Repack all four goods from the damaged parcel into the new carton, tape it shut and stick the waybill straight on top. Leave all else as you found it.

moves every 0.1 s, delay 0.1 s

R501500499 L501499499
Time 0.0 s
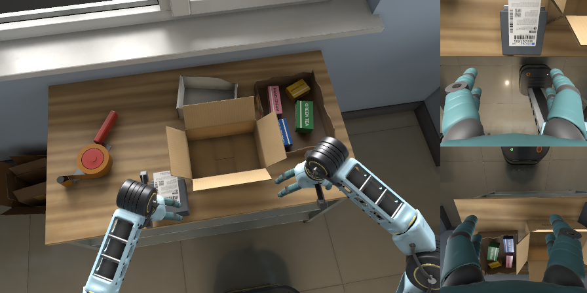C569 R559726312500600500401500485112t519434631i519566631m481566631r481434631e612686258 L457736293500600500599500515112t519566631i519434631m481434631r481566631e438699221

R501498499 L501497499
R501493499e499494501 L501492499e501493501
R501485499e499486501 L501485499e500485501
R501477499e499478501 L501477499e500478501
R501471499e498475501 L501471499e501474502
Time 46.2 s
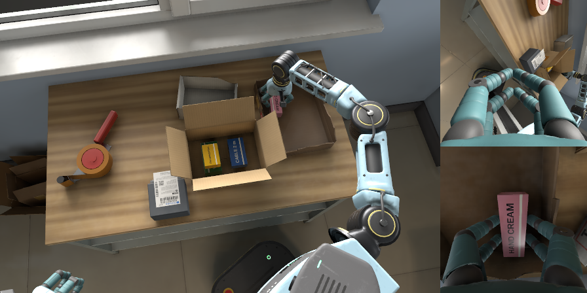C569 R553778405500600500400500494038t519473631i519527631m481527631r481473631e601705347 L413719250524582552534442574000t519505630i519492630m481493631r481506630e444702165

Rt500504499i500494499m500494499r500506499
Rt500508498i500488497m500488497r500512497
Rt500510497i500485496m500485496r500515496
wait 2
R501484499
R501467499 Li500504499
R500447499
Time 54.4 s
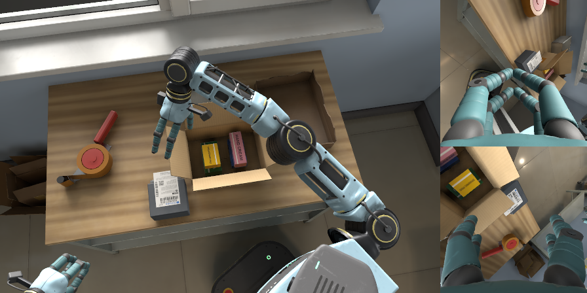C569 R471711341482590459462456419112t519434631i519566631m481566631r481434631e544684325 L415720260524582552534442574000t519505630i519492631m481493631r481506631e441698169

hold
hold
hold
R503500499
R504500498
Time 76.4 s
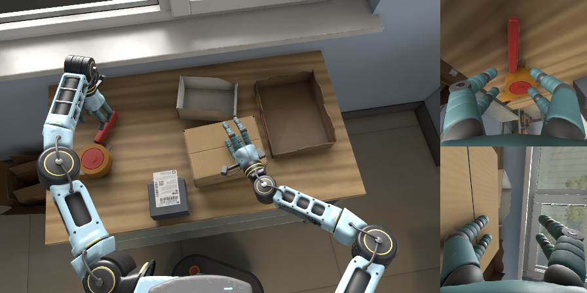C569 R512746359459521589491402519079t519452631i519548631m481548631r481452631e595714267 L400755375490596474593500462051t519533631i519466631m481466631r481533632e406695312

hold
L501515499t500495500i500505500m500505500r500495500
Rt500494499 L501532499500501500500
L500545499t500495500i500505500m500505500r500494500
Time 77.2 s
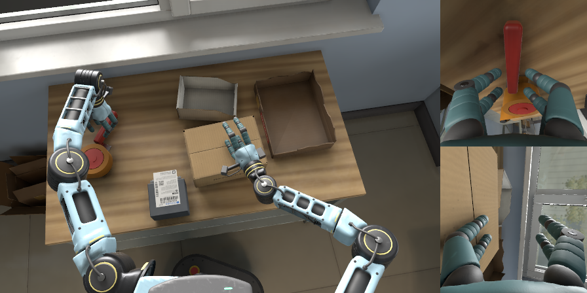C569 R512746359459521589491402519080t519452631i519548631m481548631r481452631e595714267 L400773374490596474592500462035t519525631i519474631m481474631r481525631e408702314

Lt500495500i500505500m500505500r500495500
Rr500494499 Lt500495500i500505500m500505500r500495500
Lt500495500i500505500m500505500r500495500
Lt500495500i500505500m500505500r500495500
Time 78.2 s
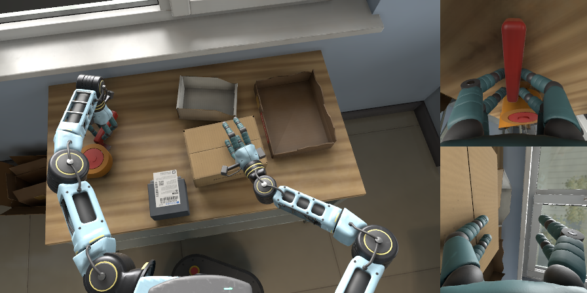C569 R512746359459521589491402519080t518452631i519548631m481548631r481452631e595714267 L399777373490596474592500462016t519515631i519483631m481482631r481515631e407704313

Lt500475486i500538475
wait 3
Rt500494499
L500498498
hold
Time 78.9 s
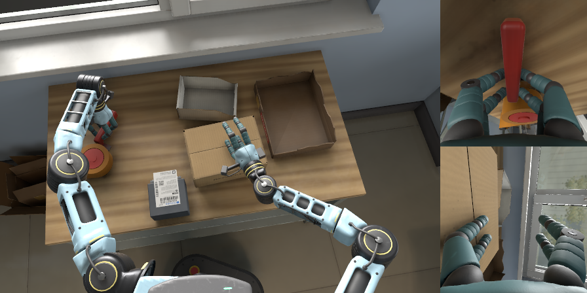C569 R512746359459521589491402519080t518452631i519548631m481548631r481452631e595714267 L399777373489596474592500462015t519514630i519483630m481483631r481514630e407704313

Rt500494500
hold
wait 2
Rt501494499 L501482499
L501465499
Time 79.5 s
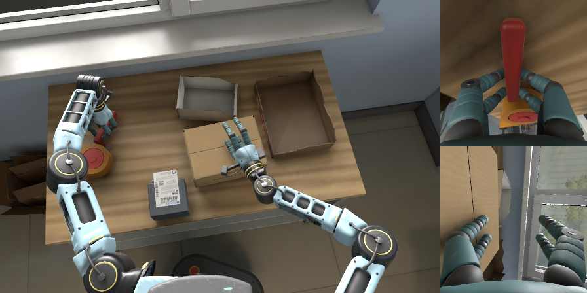C569 R512746359459521589491402519080t518452632i519548631m481548631r481452631e595714267 L399777373489596474592500462015t519514630i519483630m481483631r481514630e407704313

L501447499
L501438498
Rr500494499 L501433498500499499500
L501431497502497498500
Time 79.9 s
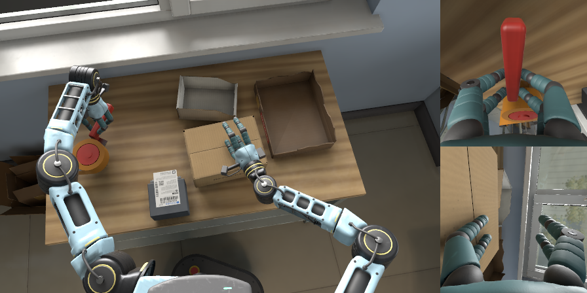C569 R512746359459521589491402519080t519452632i519548631m481548631r481452631e595714267 L399762374490596476592500462015t519514630i519483630m481483631r481514630e404697311

Rt500495498 L502435495508492494500
L503442492513487490500
L503452490518483485500
L503461489521481483500
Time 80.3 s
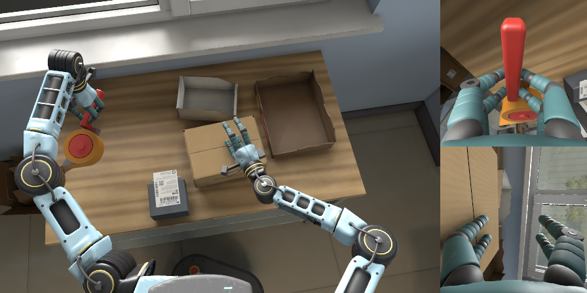C569 R512746359459521589491402519080t519452631i519548631m481548631r481452631e595714267 L400738373500599488596496471015t519514630i519483630m481483631r481514630e393690301

L504466489522480482500
L505467488523479482500
Rt500494500 L505468489523479482500
L506468489523479482500
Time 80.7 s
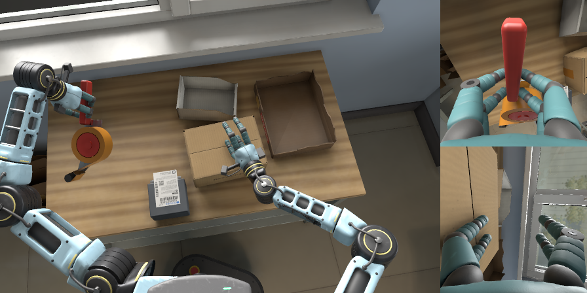C569 R512746359459521589491402519080t519452630i519548631m481548631r481452631e595714267 L401726370521596519598480492015t519514630i519483630m481483631r481514630e380698285

L505469489522480482500
L506469489522480482500e489536465
L505469489523480481500
L506469490523480481500
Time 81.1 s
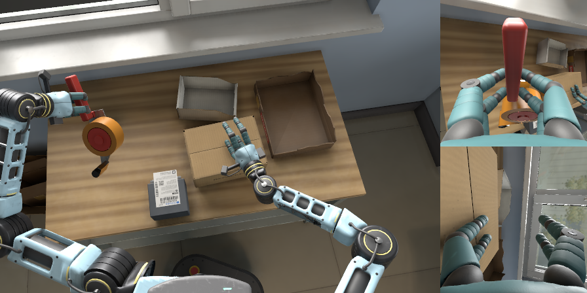C569 R512746359459521589491402519080t519452631i519548631m481548631r481452631e595714267 L403716368530582548593463506015t519515630i519483630m481483631r481514630e375707275

L506469490523480481500
L507470490523480482500
L507470490524480482500e506534475
L507470490524481482500
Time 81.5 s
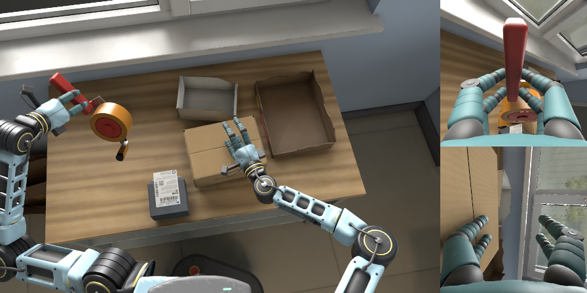C569 R512746359459521589491402519080t519452631i519548631m481548631r481452631e595714267 L405705365529557577579441514015t518515630i519484630m481483631r481514630e375720263

L507471491523482482500
L507474492521483483500
L506478493517486486500
L505483495513490489500
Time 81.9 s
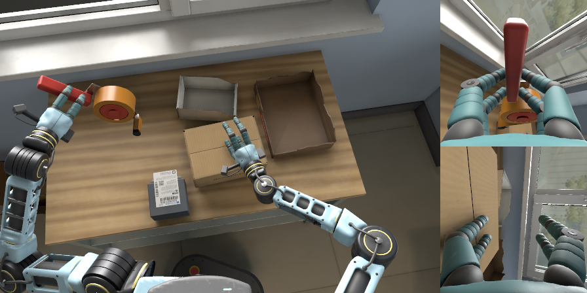C569 R512746359459521589491402519080t519452631i519548631m481548631r481452631e595714267 L407695363518528594562423511015t518515630i519484630m481483631r481514630e377729256

L503489496508494493500
Rt500495500 L502495498
Rr500494500 L501498499501500498500
Rt500495499 L501499499
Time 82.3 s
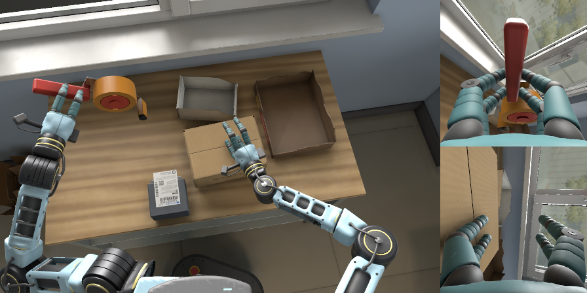C569 R512746359459521589491402519080t519452631i519548631m481548631r481452631e595714267 L408690362510515598554416507015t518515630i519484630m481483631r481514630e378732254

hold
hold
R500502500r500493499 Lt500475487i500537476
R499502500 L501498499501500498500 B500498500
R498502501 Le501502501 B500497501
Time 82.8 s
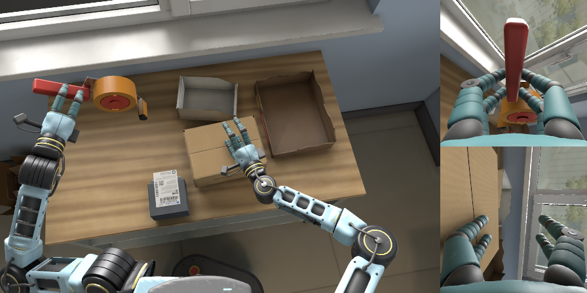C569 R512746359459521589491402519080t519452631i519548631m481548631r481452632e594714267 L408690362511515598554416507015t518515630i519484630m481483631r481514630e378732254

R498502501 B499495501
R497502502 B499494502
R496502503501501500500 B499493502
R495502503 B499492502
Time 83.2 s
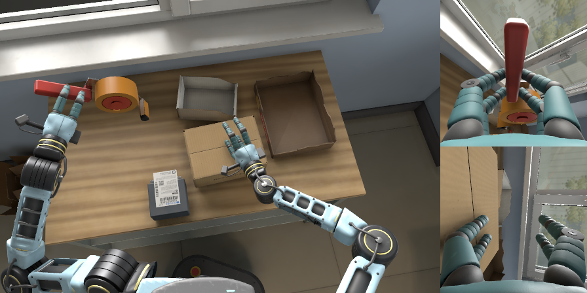C569 R512746359459521589491402519080t519452631i519548631m481548631r481452632e595714268 L409690361511514598553416507015t518515630i519484630m481483631r481514630e380732253

R494502504500501500500r500493498 B499491502
R493502504 B498490503
R493502505 B498489503
R491502505500501500500 B498487503
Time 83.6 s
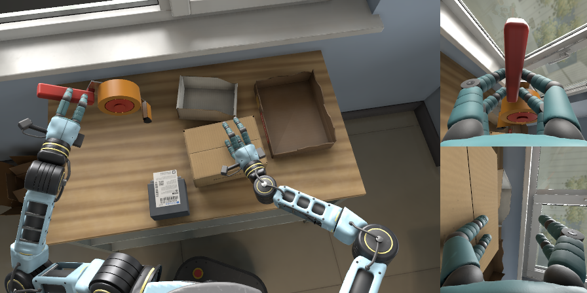C569 R512746359459521589491402519080t519452631i519548631m481548631r481452631e596714268 L411690358510514598553416507015t518515630i519484630m481483631r481514630e384732250

R491502505 B498487503
R491502505r500494499 B498486504
R490502506500501500500 B498485504
R489502506t499495500e485500508 B498484504
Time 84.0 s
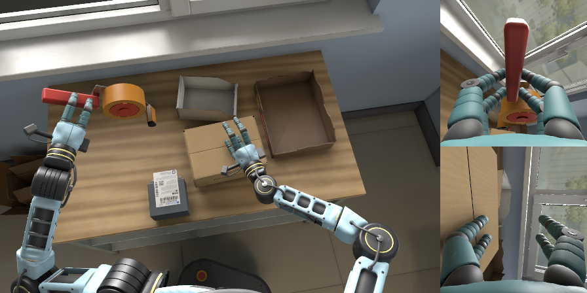C569 R512746359459521589491402519080t519452631i519548631m481548631r481452631e596715269 L415690355509514599553416507015t518515630i519484630m481483631r481514630e388732247

R489502506500502500500e484500508 B498484504
R489502507e485500507 B498484504
R489502507e484502507 B498484504
R488502508500501500500e484502506 B497483505
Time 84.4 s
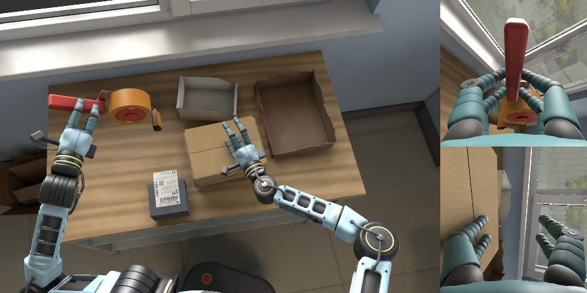C569 R512746359459521589491402519080t518452631i519548631m481548631r481452631e597715270 L419690351508514599553416508015t518515630i519484630m481483631r481514630e394732243

R488502508e483502506 B497483505
R488502508500502500500 B498483505
R488502507t500496499 B498483504
R488502508r500494500 B498483504
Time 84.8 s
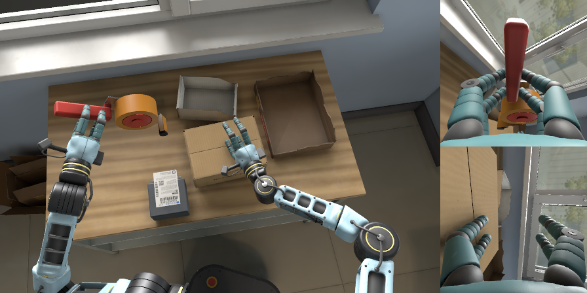C569 R512746359459521589491402519080t518451631i519548631m481548631r481451631e597715270 L424690346506514599553416509015t518515630i519484630m481483631r481514630e401732237

R488502508500501500500 B497483504
R488502507 B498483505
R488502507500501500500t501496499 B498484505
R489502507500501500500r500494499 B498485504
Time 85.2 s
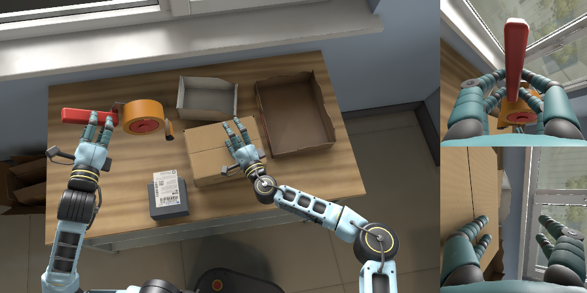C569 R512746359459521589491402519080t518452631i519548631m481548631r481452631e597716269 L429690342505514599553416510015t518515630i519484630m481483631r481514630e407732232

R489502507 B497485504
R489502506501501500500 B498485504
R489502506501501500500t500495499 B498486504
R490502505r500493499e483500502 Lt501476488i500537477m500539474 B498488503
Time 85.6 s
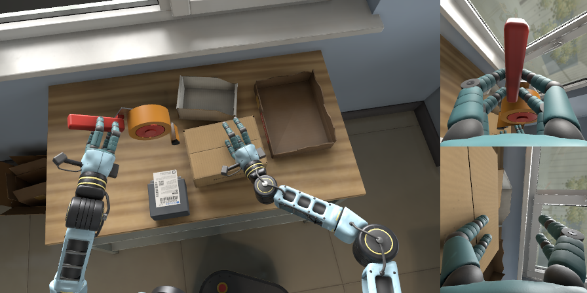C569 R512746359459521589491402519079t519452631i519548631m481548631r481452631e597716269 L433690338504514599553416510015t518515630i519484630m481483631r481514630e412732229

R491502505500501500500 L500499499 B498489503
R491502504 B499489503
R492502504500501501500 B499490503
R493502504500501501500 B499491502
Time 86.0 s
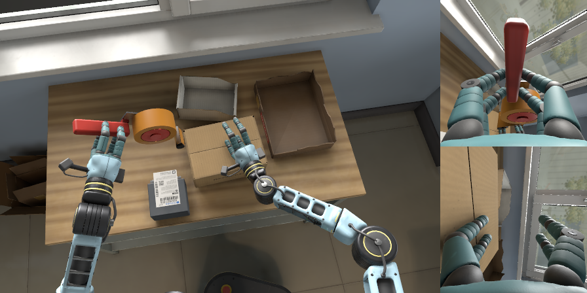C569 R512746359459521589491402519079t519452631i519548631m481548631r481452631e596716268 L436690335503514599552416511015t519515630i519484630m481483631r481514630e416732226

R494502503 B499493502
R495502503 B499494502
R496502502t500495500r500493498 B499495501
R496502501 B499496501
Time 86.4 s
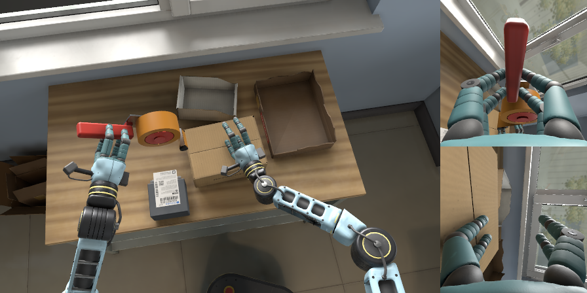C569 R512746359459521589491402519080t519452631i519548631m481548631r481452631e595716267 L438690334503514599552416511015t519515630i519484630m481483631r481514630e419732224

Rt500494500
R498502500
Rr500493499
hold
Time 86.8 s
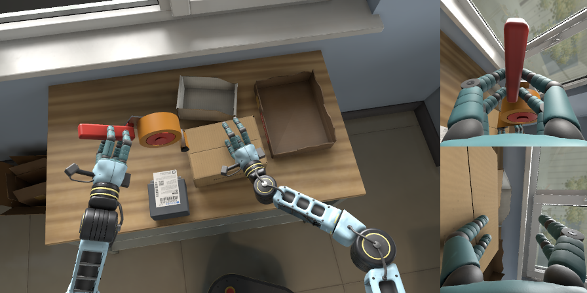C569 R512746359459521589491402519080t518452631i519548631m481548631r481452630e594716267 L439690333502514599552416511015t519515630i519484630m481483631r481514630e420732224

hold
R501503499500500500500 L515493504500500502500
R501506499 L531486508499500505500
Rr500493500 L550479514498500508500
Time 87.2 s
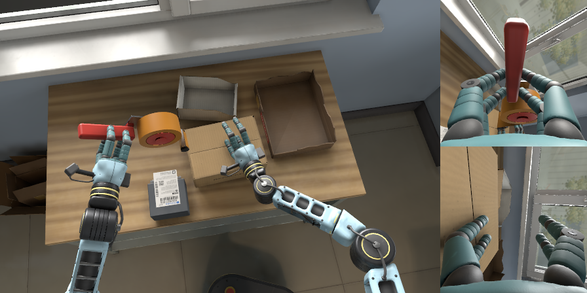C569 R511746359459521589490402519080t518452631i519548631m481548631r481452631e594716267 L440690333502515599553416511015t519515630i519484630m481483631r481514630e419732224

L561475517497499510500
R500505500 L566472519497499511500
Rt501492499 L567472519498500512500
Rt501491499 L568474519498500512500
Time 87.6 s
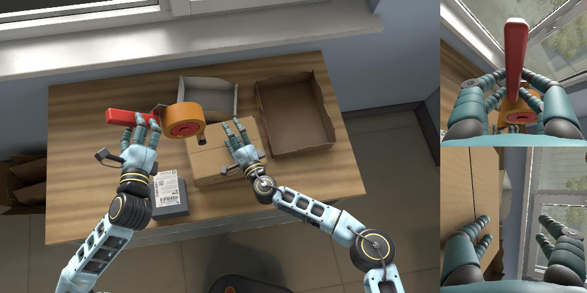C569 R512747359459522589490402519078t518454632i519548631m481548631r481454631e594716267 L459682339499518598563424515015t519515630i519484630m481483631r481514630e415714239

Rt501491498r500490499 L569477519498500512500e524428553
Rt501490498r500489499 L571482518497500513500e535429550
L572486517497500514500e544433545
Rt500489498r500488498 L572492516497501514500e553442542
